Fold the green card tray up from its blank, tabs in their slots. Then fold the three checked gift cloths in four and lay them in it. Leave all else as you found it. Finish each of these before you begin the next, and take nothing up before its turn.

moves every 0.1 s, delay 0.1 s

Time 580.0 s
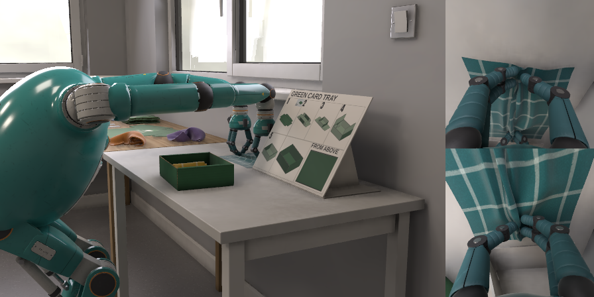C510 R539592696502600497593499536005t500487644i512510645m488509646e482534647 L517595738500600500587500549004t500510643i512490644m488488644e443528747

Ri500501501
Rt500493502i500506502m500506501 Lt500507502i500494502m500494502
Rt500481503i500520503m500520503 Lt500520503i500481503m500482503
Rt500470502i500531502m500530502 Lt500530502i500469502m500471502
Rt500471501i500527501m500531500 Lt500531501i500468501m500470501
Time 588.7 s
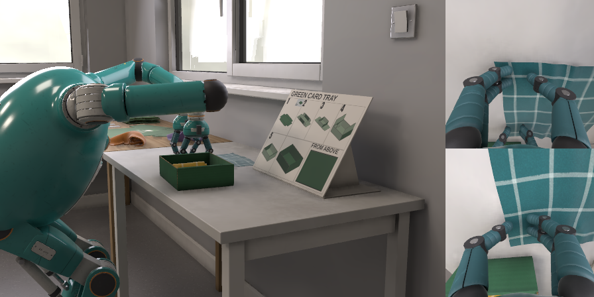C510 R478592686500600500596500529023t500480646i512520646m488519646e493531614 L465594726500600500595500532023t500521645i512480646m488480646e415516779

R500502500 Li500497502
R500501500 L499501500
R500497500 L500497500
R500493500 L500494501
R501490500 L501491501i500499500m500501500
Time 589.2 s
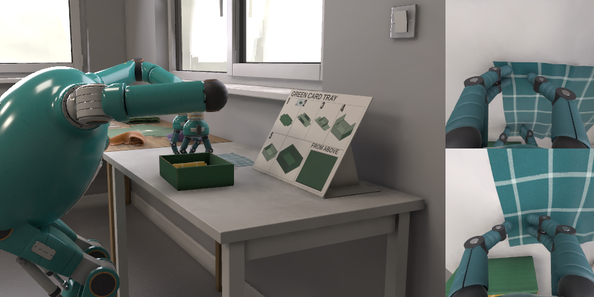C510 R478592686500600500596500529024t500479646i512520646m488519646e493531614 L464594726499600500595501532025t500521645i512479648m488478647e415515779

R502490501t500501499 L502490500i500502498m500502499
R505492501500499500500 L503492501
R507495501500498500500 L505495502i500502499
R511496501500498500500 L508496503501499500500m500501500
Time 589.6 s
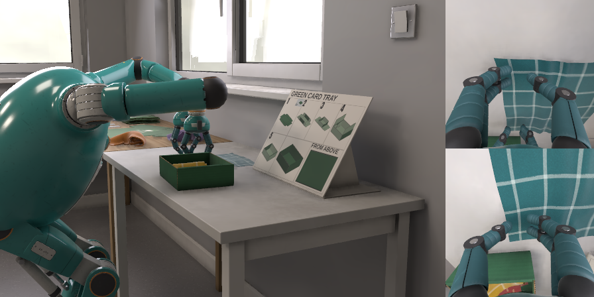C510 R479588687500600500596500529024t500479646i512520646m488519646e493529614 L465590726500600500595500532024t500521645i512480647m488480647e414514779

R514496502500498500500 L511496503
R518496502500498500500 L514497504500498500500
R520497502500497500500 L516498505
R520499501500497500500 L517498505500499500500
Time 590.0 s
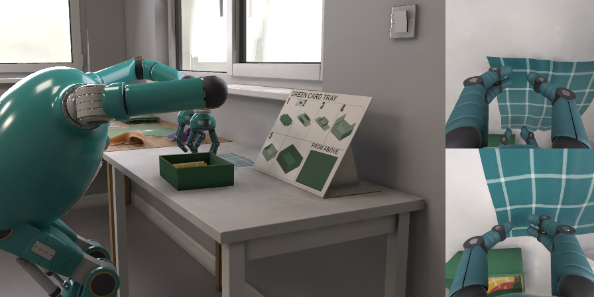C510 R485586687500600500595500532023t500479645i512520646m488519646e493529613 L470588728500600500594500534023t500521645i512480647m488480647e416514777

R520499501500498500500 L517498505500499500500
R519499502500498500500 L516499505500498500500
R517500502500498500500e500499502 L514500505
R515503502e500498502 L512502504e506499495
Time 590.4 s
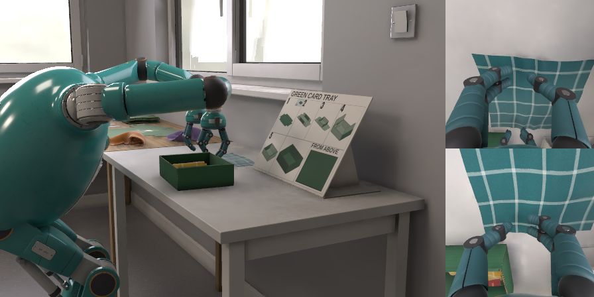C510 R493585688499600500593501536023t500479645i512520646m488519646e493529614 L477588730499600500593501536023t500521645i512480647m488480647e419515775

R514504502 L511504503
R512504502 L511504503
R511506501 L509507503
R510505501 L508506503
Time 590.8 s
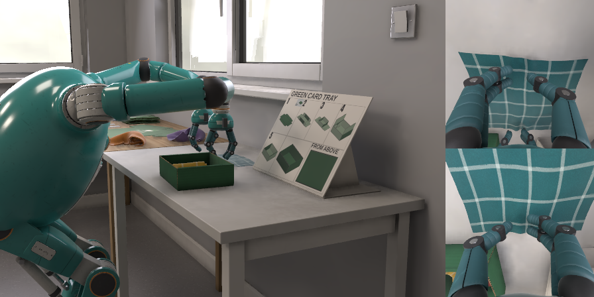C510 R499587689499600500593501536023t500479645i512520646m488519646e493529615 L482589731499600500593501536023t500521645i512480647m488480647e422515773

R507504501 L506505502
R503502500
R501501500
hold
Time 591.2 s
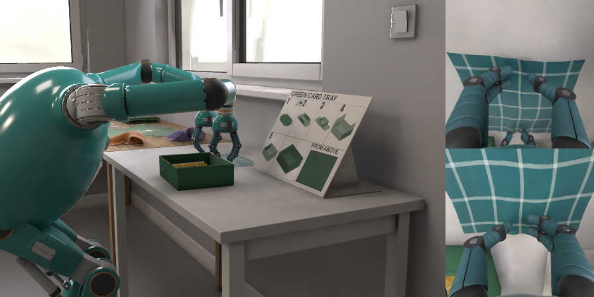C510 R503588689499600500593501537023t500479645i512520646m488519646e493530615 L485591732500600500593500536023t500521645i512480647m488480647e423517772

hold
R499501500t500501500i500499500m500499500 L500501500t500499500i500502500m500502500
R499503500t500502500i500498500m500498500 L499502499t500498499m500502499
R499504500t500507498i500495499m500495499 L498504499t500493498i500505498m500505498
R499504500t500502500i500498500m500498500 L498504500t500498499i500502499m500502499
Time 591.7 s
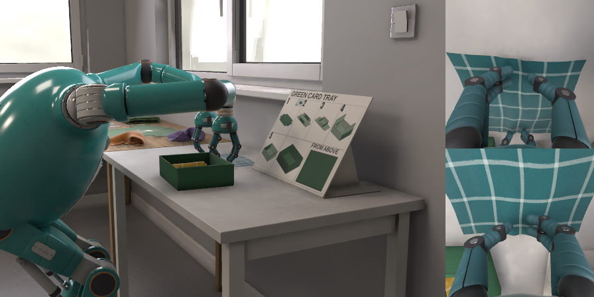C510 R502589689499600500593501537021t500480645i512519646m488518646e493531615 L484591732500600500593500536021t500519645i512482647m488482646e423517772

R499504500t500499500i500500501m500501500 L499503500t500495499i500504499m500504499
R499503500t500497501i500501501 L499503499t500503501i500498501m500498501
R499502500i500501500
hold
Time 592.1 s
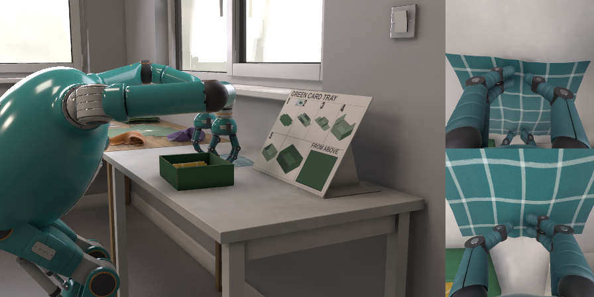C510 R502591689499600500593501537020t500481645i512518647m488518646e493531615 L484593732500600500593500536016t500517644i512484646m488484646e423518773

Lt500502501
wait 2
R500502500 L500502500
R500505500 L500504500
R500505500 L500505500
